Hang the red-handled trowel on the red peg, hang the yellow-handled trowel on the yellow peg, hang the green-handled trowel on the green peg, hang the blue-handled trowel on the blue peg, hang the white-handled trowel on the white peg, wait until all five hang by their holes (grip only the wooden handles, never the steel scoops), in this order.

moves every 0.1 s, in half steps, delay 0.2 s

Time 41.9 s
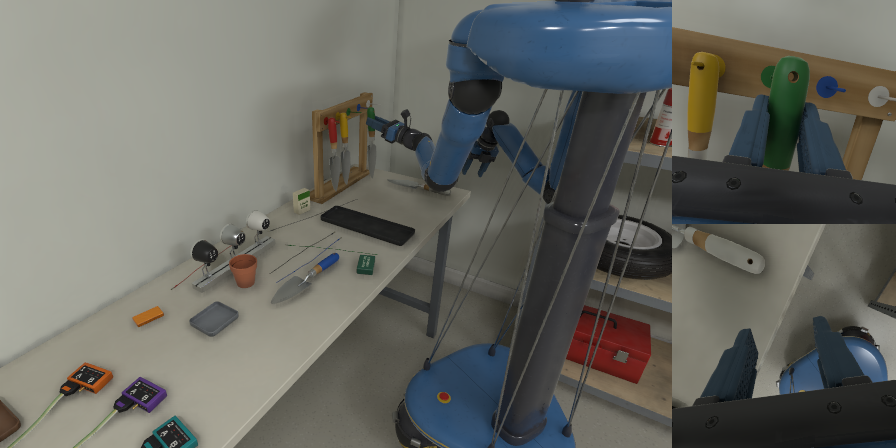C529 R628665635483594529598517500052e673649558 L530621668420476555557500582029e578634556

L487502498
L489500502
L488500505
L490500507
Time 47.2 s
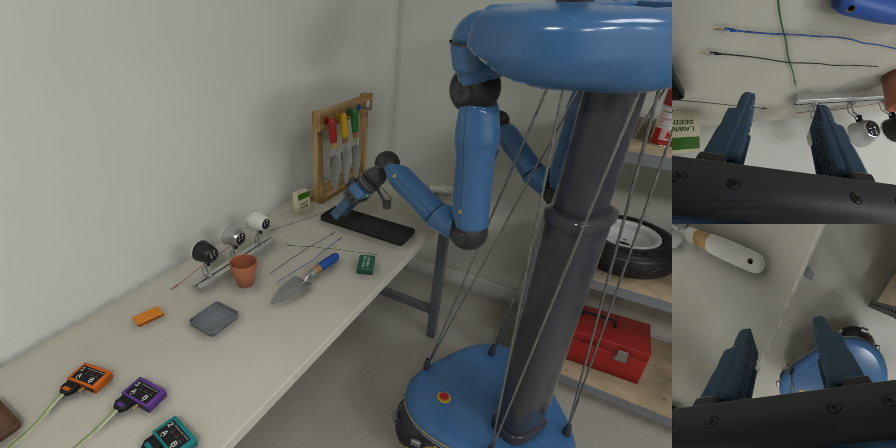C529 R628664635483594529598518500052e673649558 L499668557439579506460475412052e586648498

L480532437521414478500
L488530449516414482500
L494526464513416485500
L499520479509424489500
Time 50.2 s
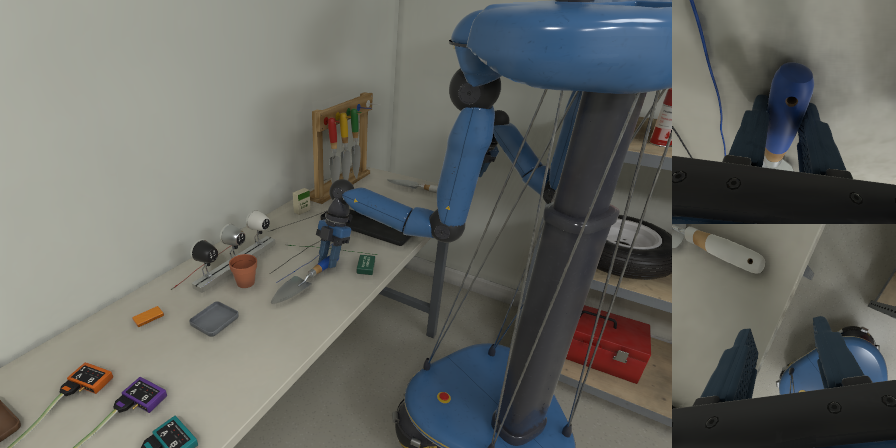C529 R628665635483594529598517500052e673649558 L491696531479595475577500437029e573648508

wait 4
L500494500
L501486501
L506468503500502500500
L514452506500506500500
L526442514499520501500
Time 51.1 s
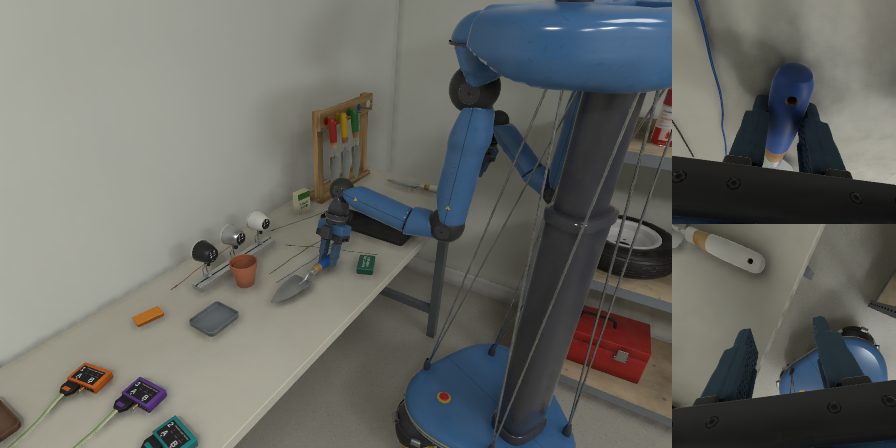C529 R627665635483594529598517500052e673649558 L491692531480595476577500436029e573648508

L537438526499536501500
L548440534498554504500
L553444543495570507500
L557450553493578510500
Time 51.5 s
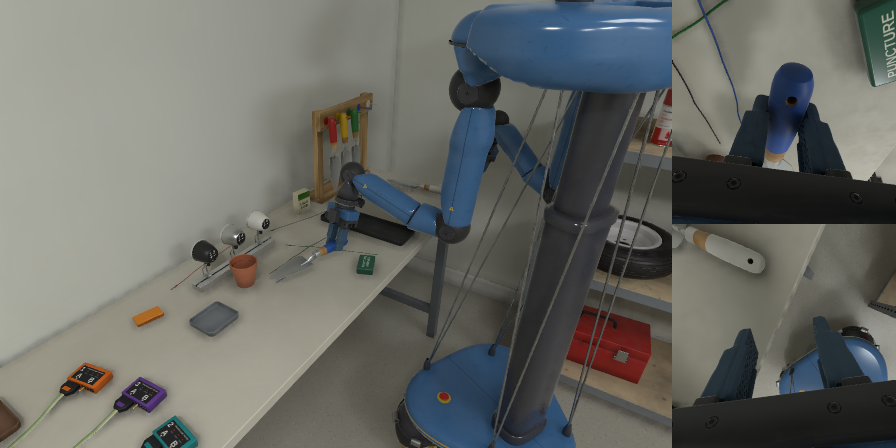C529 R628665635483594529598517500052e673649558 L499679536472594482557501418029e579649505

L560452559491580511500
L561452566487578512500
L562454573484576515500
L563456580482574516500
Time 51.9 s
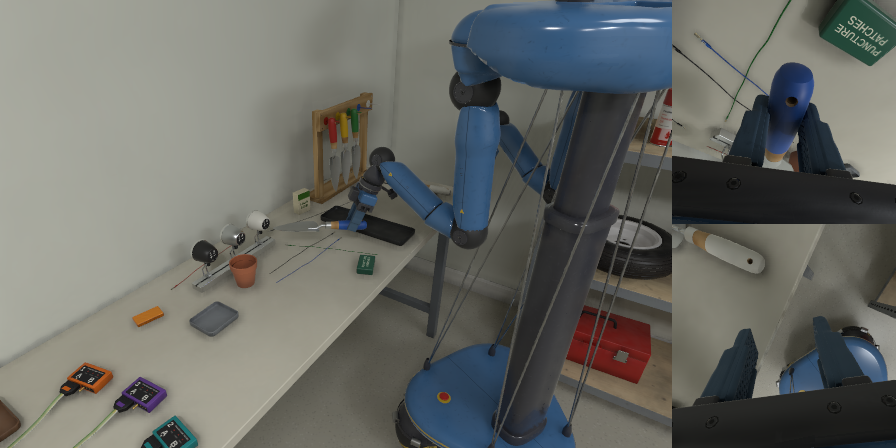C529 R628665635483594529598517500052e673649558 L511670547459591495506498400029e586648499

L562456585482572519500
L560458589479568522500
L557458594478564523500
L554458597475562523500
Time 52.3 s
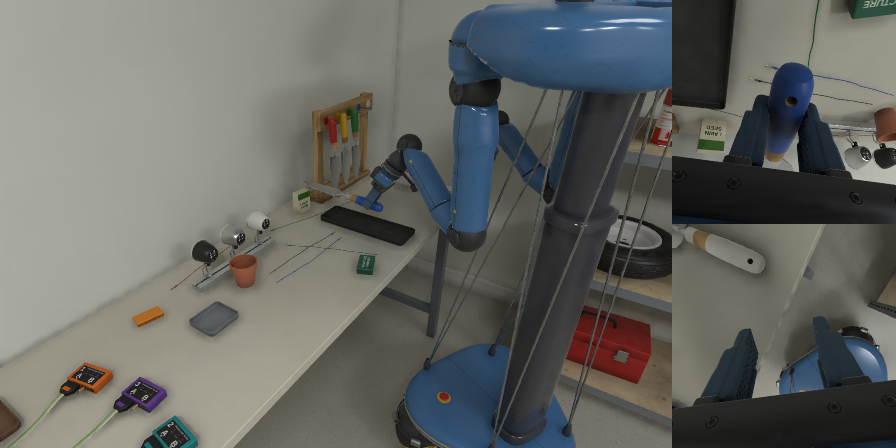C529 R628664635483594529598517500052e673649558 L526658568447584510449478417029e582648496

L551456600475560523500
L548458602475558526500
L547458604473556527500
L543458605473554527500
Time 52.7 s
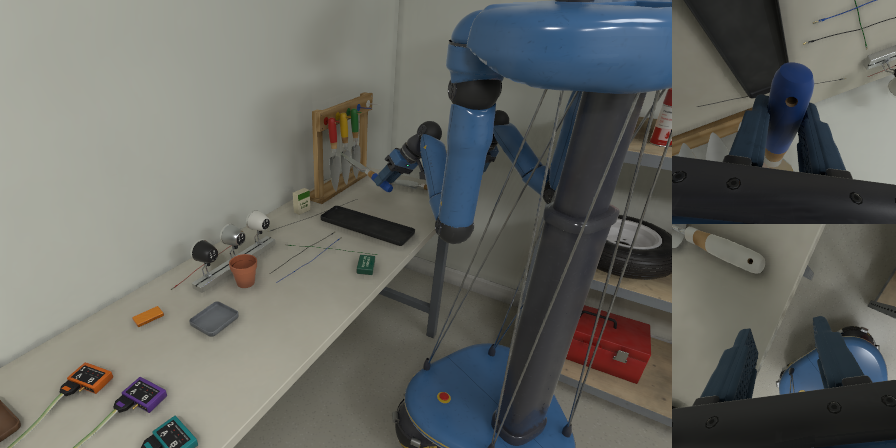C529 R628665635483594529598517500052e673649558 L538649590439577521424452455029e578648511

L538456606472552529500
L533456606471550530500
L530458609471548530500
L525458610469548531500
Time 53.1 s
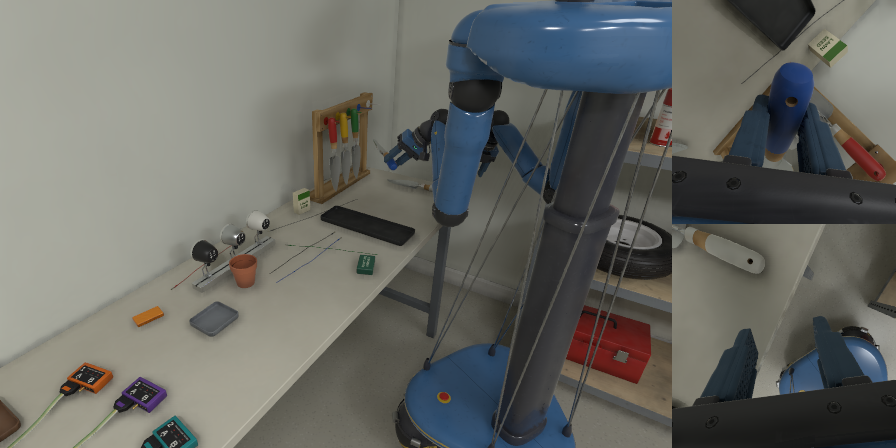C529 R628665635483594529598517500052e673649558 L547640613434569529428431501029e580645531

L523458610468548533500
L517458610466548534500
L513458611465548535500
L507458611463546537500
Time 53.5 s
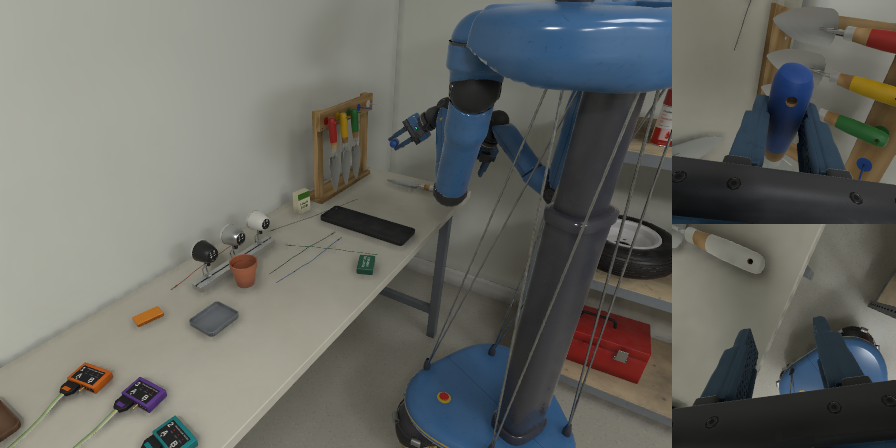C529 R628665635483594529598517500052e673649558 L552631638430561537455422544029e584637549

L501460610460546539500
L494462609457546542500
L489464603456544544500
L482468593454544545500
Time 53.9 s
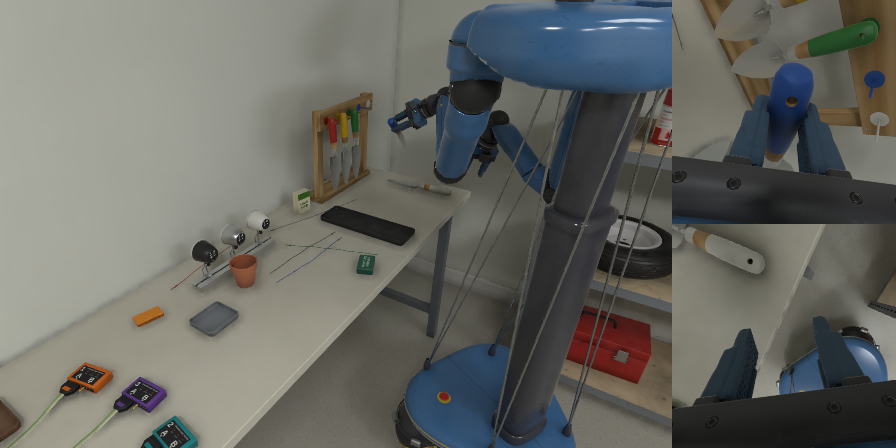C529 R628665635483594529598517500052e673649558 L552622663427552543499436576029e586626566

L477474581452544545500
L473480565453540543500
L473486547459534538500
L476492530468526530500
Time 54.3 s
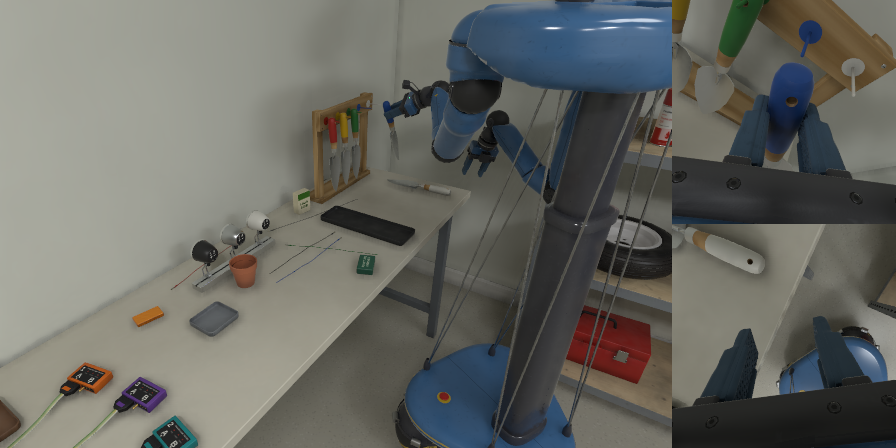C529 R628665635483594529598517500052e673649558 L549617680425545548538470587029e586617575

L482494519478518520500
L488498508488510511500
hold
L497500500
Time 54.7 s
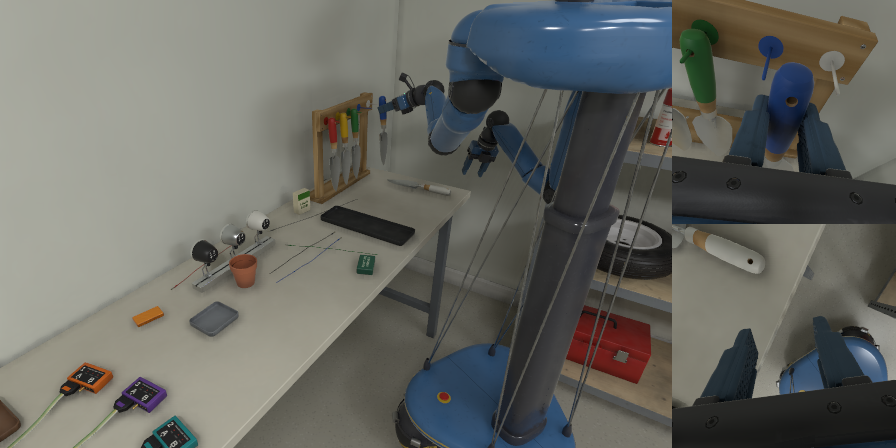C529 R628665635483594529598517500052e673649558 L544615686425541552557500582029e583612579

hold
hold
hold
L496506493
L491514490500500503500
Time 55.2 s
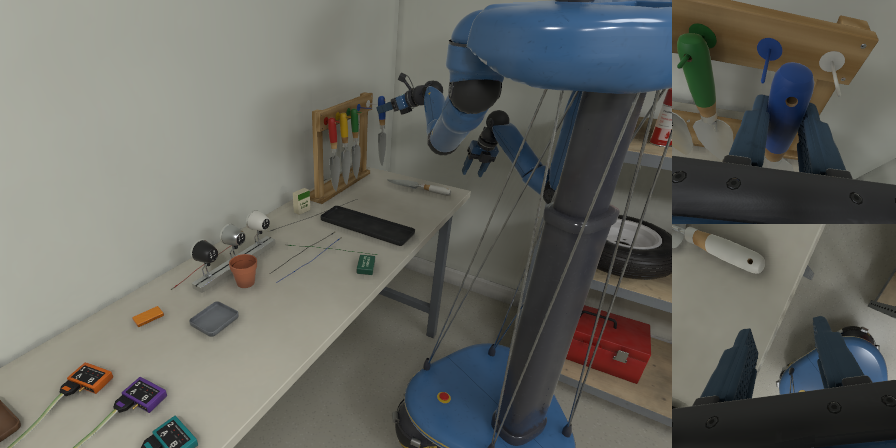C529 R628665635483594529598517500052e673649558 L544616686425541552557500582029e583612579

L485524487
L484526485
L485522487
L486516491
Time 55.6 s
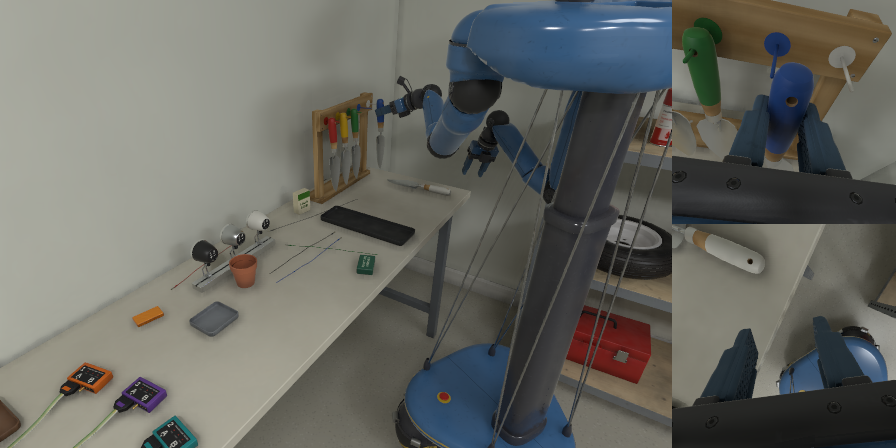C529 R628665635483594529598517500052e673649558 L541620684424540552557500582029e581616576

L489510497
L491504502
L491500505
L490500507
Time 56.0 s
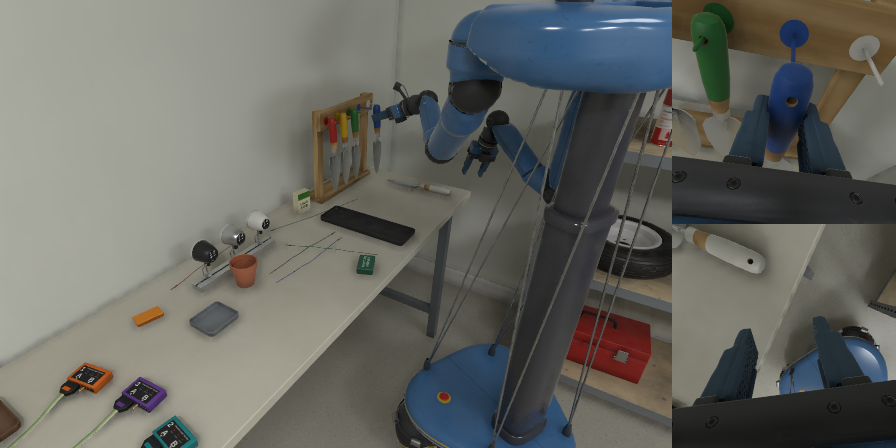C529 R628665635483594529598517500052e673649558 L538623683424540552557500582029e580617575

L488500508
L487498509
L481498512
L478500515
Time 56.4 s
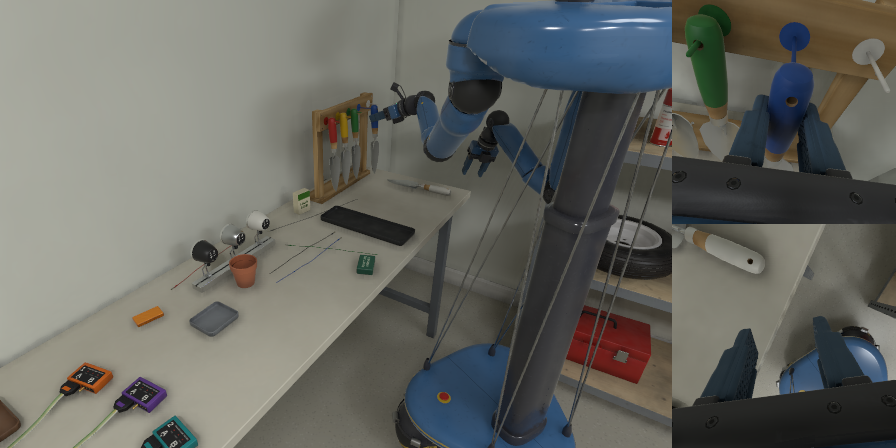C529 R628665635483594529598517500052e673649558 L536624685424540552557500582029e579615576

L474502516
L475500517
L478500515
L483500511
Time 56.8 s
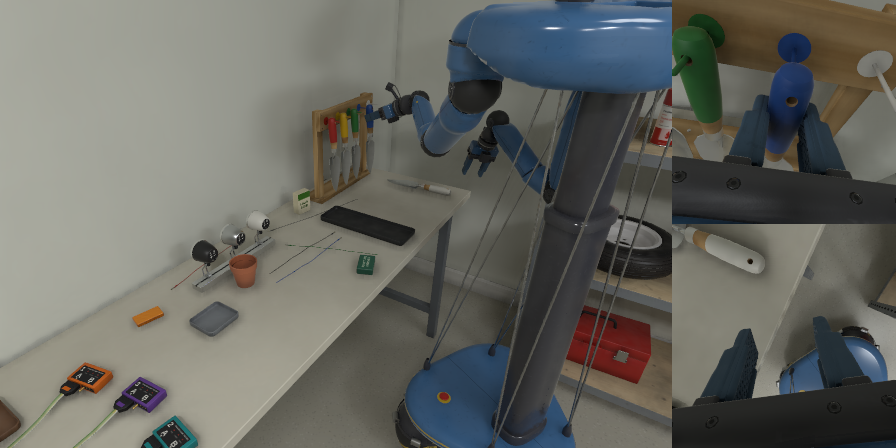C529 R628665635483594529598517500052e673649558 L530624688424540552557500582029e576611579

L490500507
L497500503
hold
hold
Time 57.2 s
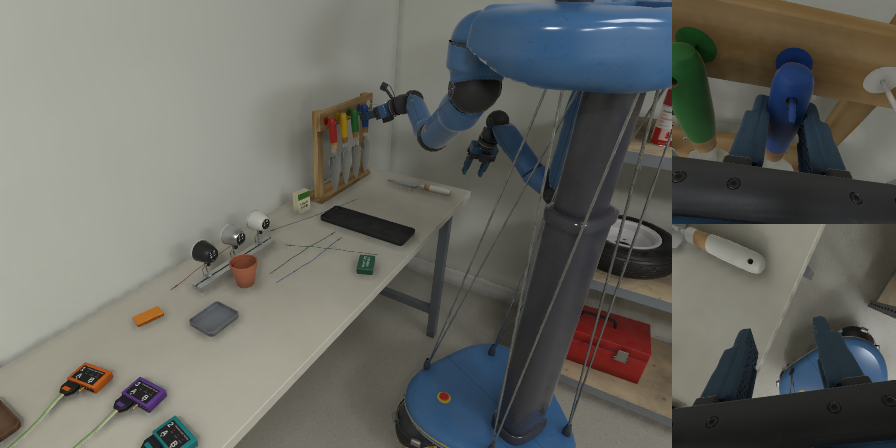C529 R628665635483594529598517500052e673649558 L527625691424540552557500582029e575609581

hold
hold
hold
L500496497
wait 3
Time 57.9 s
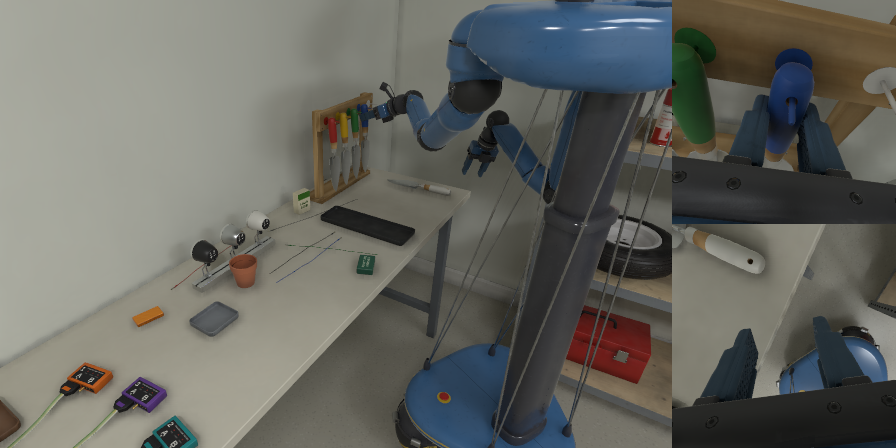C529 R628665635483594529598517500052e673649558 L527624691424540552557500582029e575609581

L500500500500500500523
hold
hold
L501496499
hold
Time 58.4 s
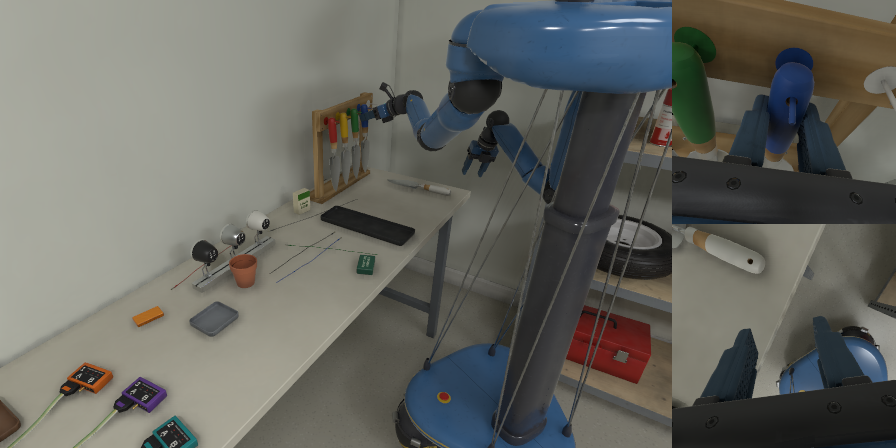C529 R628665635483594529598517500052e673649558 L527624691424540552557500582042e575609581

hold
R499498501500502500500 L503502497
R498498504500508503500 L510502493
R493500510495518507500 L525504480499500499500
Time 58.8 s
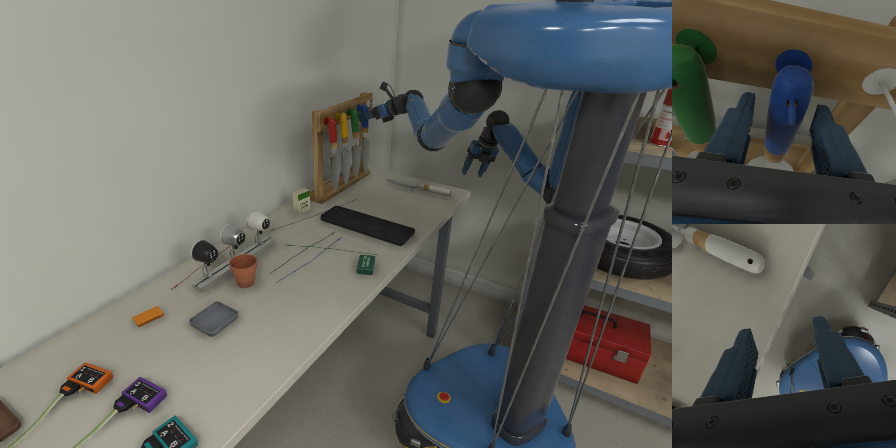C529 R628664635483594529598517500052e673649558 L527624690424540552557500582052e575610580

R488500517491534514500 L543510461497500494500
R485504522489546518500 L552520444498500486500
R482508525488552519500 L552534433497502473500
R479512527485556519500 L548550423494502462500
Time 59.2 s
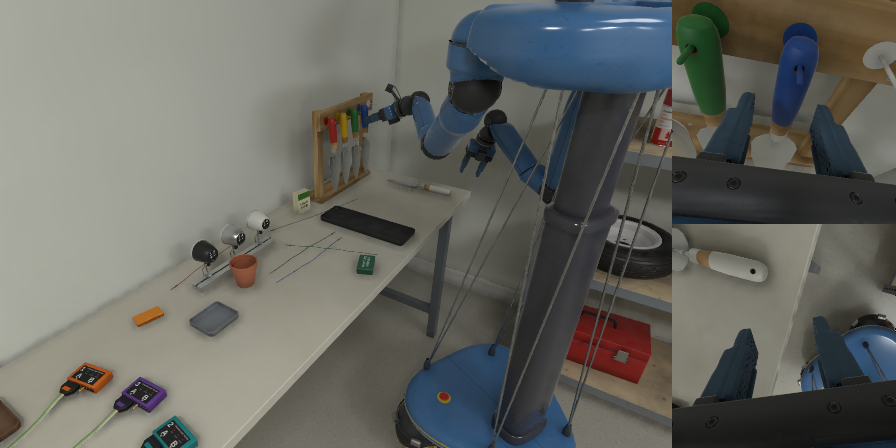C529 R625665639481594528593526475052e671648562 L536627683427545552557498582052e578618574

R479516530485556519500 L537560417492502456500
R479518530485556519500 L529566411490500454500
R478520529485556519500 L523568408490498457500
R476520530485556519500 L521568405490496457500
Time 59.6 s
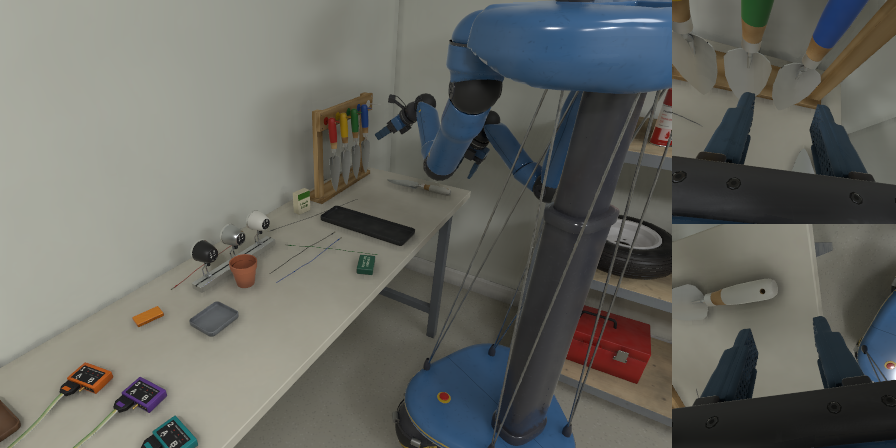C529 R620669645479594526569533436052e668648567 L545639664446568550556484582052e578630561

R479520530484554518500 L517564403489496456500
R479518530484554518500 L517560403489494459500
R479518527484556518500 L519558403487492460500
R481518526484556518500 L519554409487492460500
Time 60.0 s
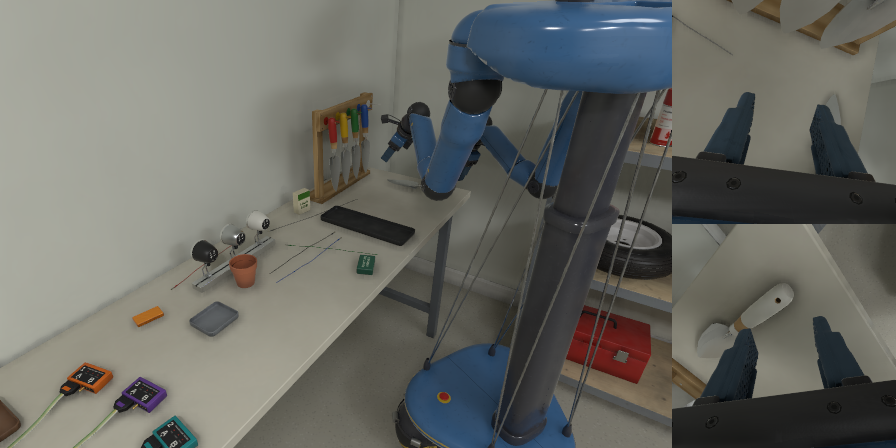C529 R615673652476594523531530410052e665647573 L549653643469585543546474585052e574639546

R482518525481556518500 L520546419487492463500
R484518523481556518500 L518532440490492471500
R488520519482556516500 L511520465492494483500
R491518514482554516500 L505510485
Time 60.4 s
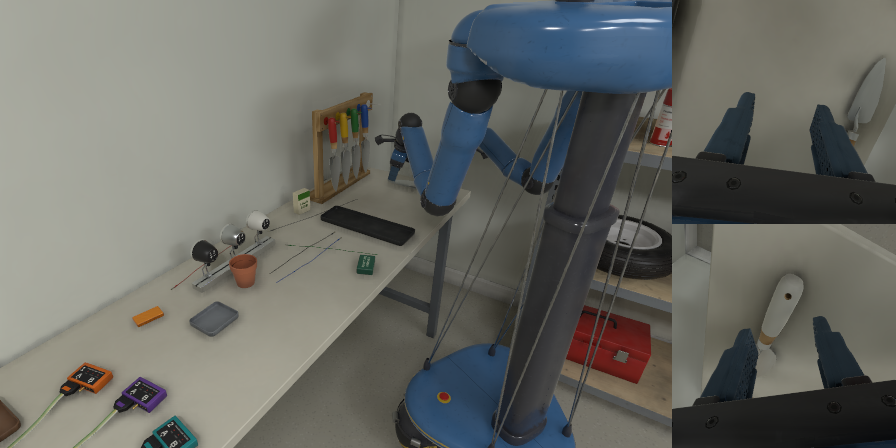C529 R611678658473594521485517403052e662646578 L554663626490593535534470589052e573644535

R495516507482550513500
R497510503487538509500 L501500499499500499500
R499506501493522507500
R500502500496510504500
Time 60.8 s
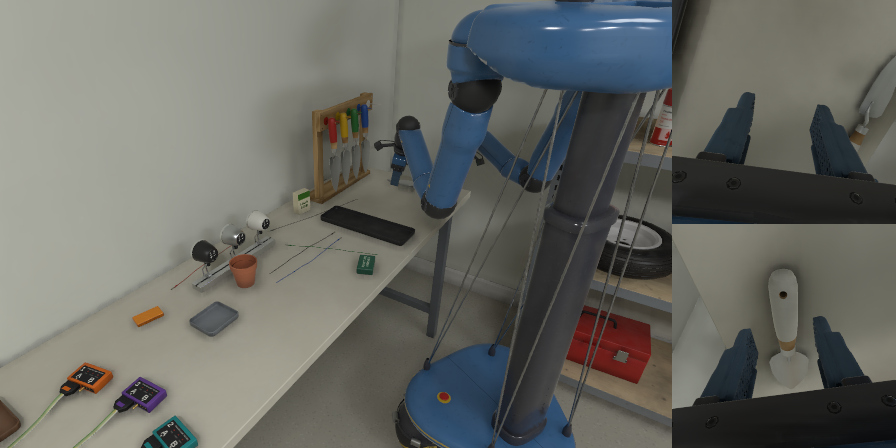C529 R610681660471594519450503414052e662645579 L555665624493594533532471590052e573644534

R500500500499504501500
hold
hold
hold
R497512500
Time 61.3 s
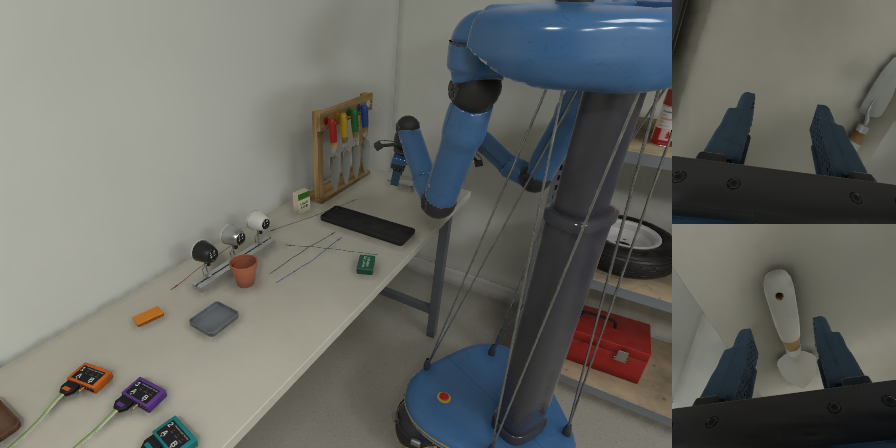C529 R610682660470594519445500416052e662645580 L554665624493594533532471590052e573644534

R493526501
R490536504
R488542508
R488538508
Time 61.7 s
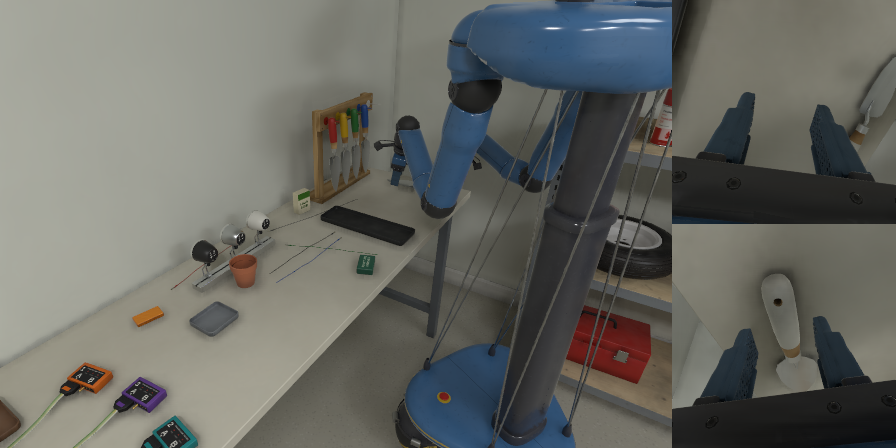C529 R608686661470594519446500416052e662645579 L554664624493594533532471590052e573644534

R490530507
R493524504
R494520503
hold
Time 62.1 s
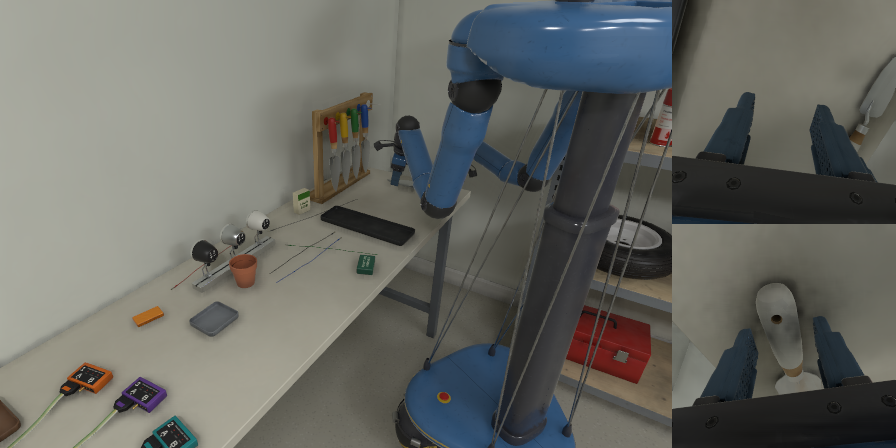C529 R606694662471594519446500416052e661645580 L554665624493594533532471590052e573644534

R500502500
hold
R500500500500500500460
R500500500500500500460
R500500500500500500460
R500498500500500500460
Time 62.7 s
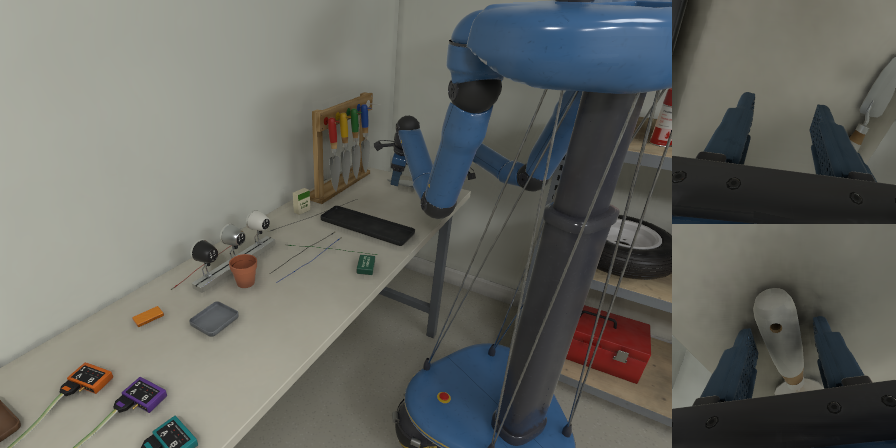C529 R605696663471594519446500416052e660645581 L554665624493594533532471590052e573644534

R500498500500500500467
hold
hold
hold
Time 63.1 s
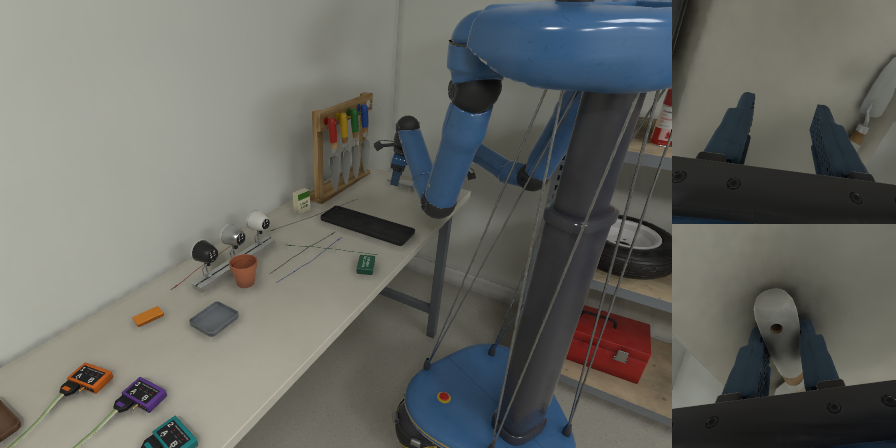C529 R605696663471594519446500416029e660645581 L554665624493594533532471590052e573644534

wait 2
R500492500
R499480499501502501500
R493452498500510506500
R486424499497520511500
R473402500494536520500
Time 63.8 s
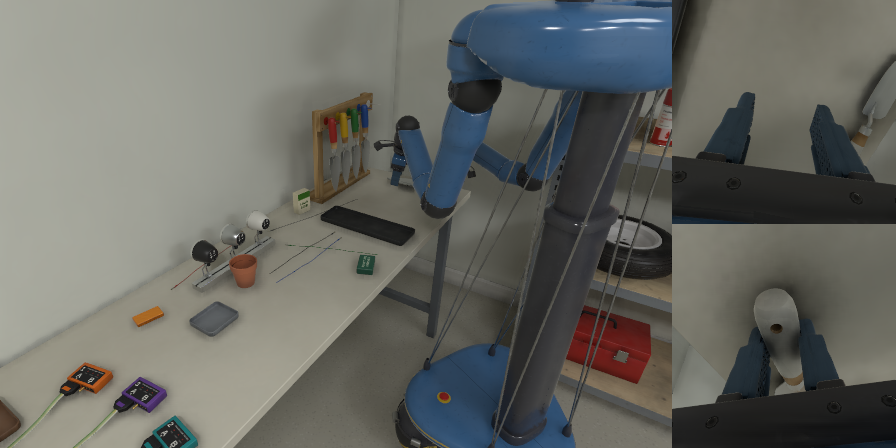C529 R605691663470593520443499418029e660645581 L554665624493594533532471590052e573644534

R460392501489550526500
R449388504486558532500
R442388505484562536500
R436392507483562538500
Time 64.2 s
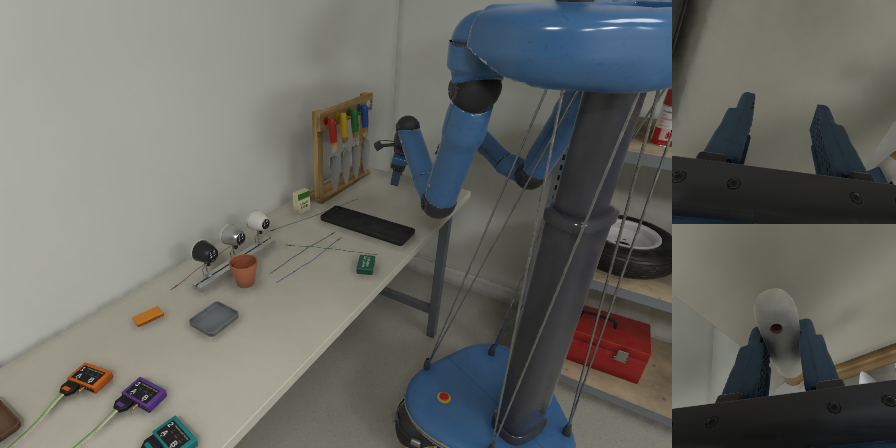C529 R597668663462589525419481445029e657643584 L554665624493594533532471590052e573644534

R434396512480560537500
R434400514477558540500
R434406517476558541500
R435416521474558543500
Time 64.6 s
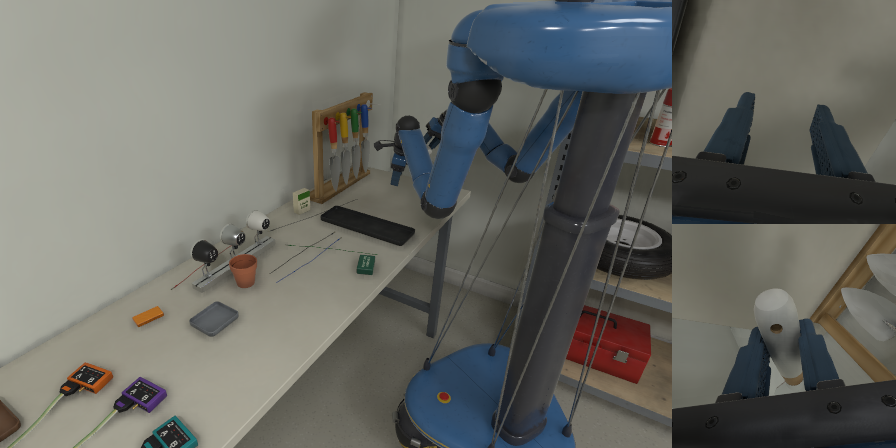C529 R582644665451581532413451492029e650639591 L554665624493594533532471590052e573644534

R437422526473556544500
R442432529470554544500
R448440532468552545500
R453450535468550545500
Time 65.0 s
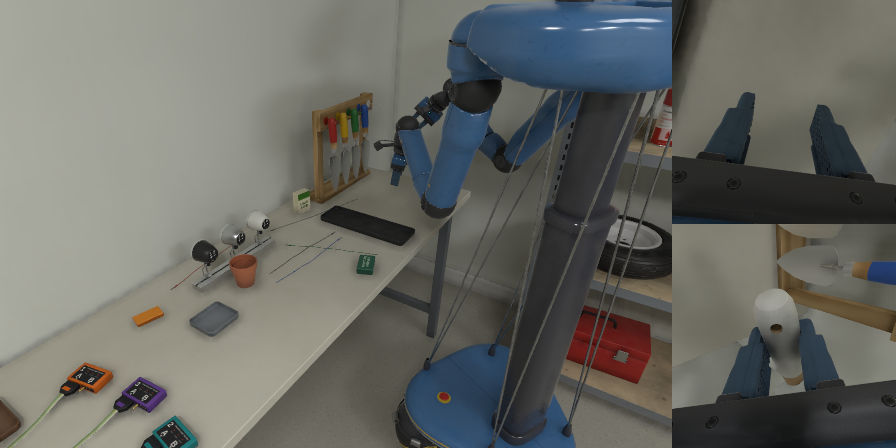C529 R568627671442572539440430540029e641633598 L554665624493594533532471590052e573644534

R456458538467550547500
R460468539464548547500
R466474540464546547500
R472482540463544548500
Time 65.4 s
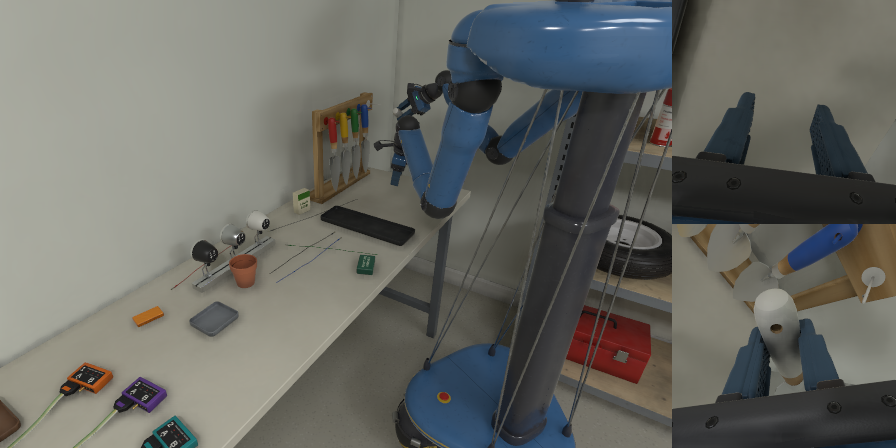C529 R558618679434561544487434574029e637628603 L554665624493594533532471590052e573644534

R474488537460542548500
R477494534458540549500
R480494529458538549500
R486496521463532542500
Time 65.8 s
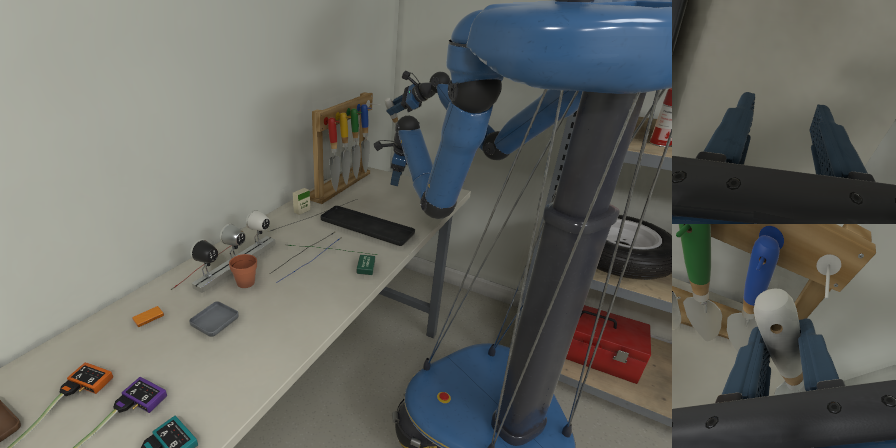C529 R551615688428550548534465587029e636626605 L554665624493594533532471590052e573644534

R488498514469524534500
R493500507479514522500
R497498503491508511500
hold
